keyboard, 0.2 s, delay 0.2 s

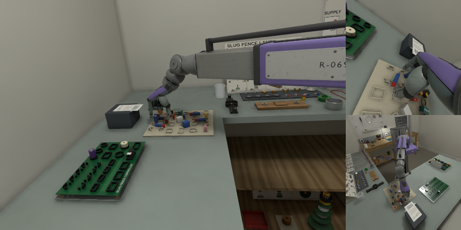R -89 320 787, 0 100 0, -91 0 42, 34, tips 15 11 122, 15 84 123, 6 37 87, -8 31 78, -18 32 70. Base. Camera 376, -4 38 93, 99 10 0

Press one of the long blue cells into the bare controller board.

> f11 x3 thumb 0 3 0 index 0 -3 1
